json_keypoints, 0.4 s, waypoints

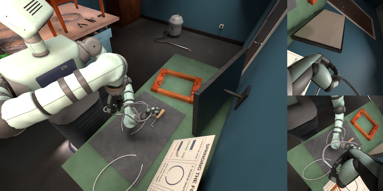R 464 -19 398, 7 -66 -75, -6 75 -66, 0, tips 15 33 91, 16 42 92, 6 38 52. L 549 180 284, 32 -2 95, -73 -65 23, 0, tips 15 -34 90, 17 -40 91, 5 -38 53. Base. Camera 720 -182 834, -37 54 -76, 82 58 1
{"right": {"points": [455.3, 59.6, 487.8, 464.7, -26.9, 404.5, 463.5, -11.9, 391.2], "thumb": [15.3, 32.7, 91.0], "index": [16.0, 42.4, 92.2], "middle": [5.8, 38.1, 52.2]}, "left": {"points": [511.3, 182.8, 169.8, 542.1, 173.8, 285.8, 556.7, 186.7, 281.2], "thumb": [14.5, -34.2, 90.2], "index": [16.6, -39.7, 91.2], "middle": [5.4, -37.7, 53.0]}, "base": [0.0, 0.0, 0.000]}

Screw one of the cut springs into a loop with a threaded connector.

{"right": {"points": [455.4, 50.5, 479.3, 464.9, -30.0, 390.2, 463.3, -14.0, 377.9], "thumb": [20.2, 56.3, 69.7], "index": [21.0, 22.4, 75.9], "middle": [5.8, 38.0, 52.3]}, "left": {"points": [523.3, 209.5, 193.3, 549.7, 187.3, 308.6, 563.4, 201.7, 306.5], "thumb": [18.7, -57.0, 72.1], "index": [21.7, -19.5, 70.6], "middle": [5.4, -37.7, 52.9]}, "base": [0.0, 0.1, 0.000]}
